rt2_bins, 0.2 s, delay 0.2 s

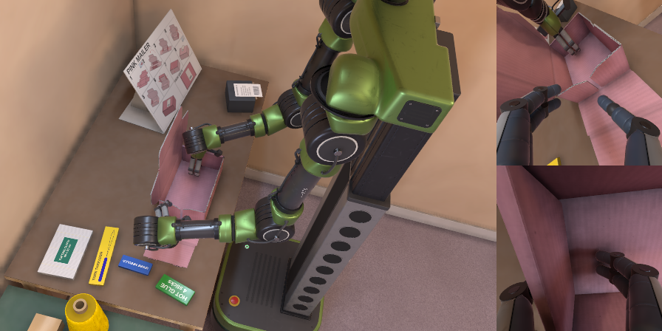R 416 -123 18, 0 -1 -100, 2 100 -1, 50, tips 0 -36 146, 12 32 145, -12 31 145. L 427 158 103, 12 -83 -55, -68 34 -66, 54, tips 0 36 145, 12 -35 147, -12 -35 147. Base. Camera 213 877 1372, 1 -62 -79, -97 -20 14

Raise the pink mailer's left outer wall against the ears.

0 128 128 128 128 128 128 139 128 128 128 128 130 128 128 129 128 127 141 122 146 118 108 147 128 128 128 128 128 128 128 128 128 128 128 128
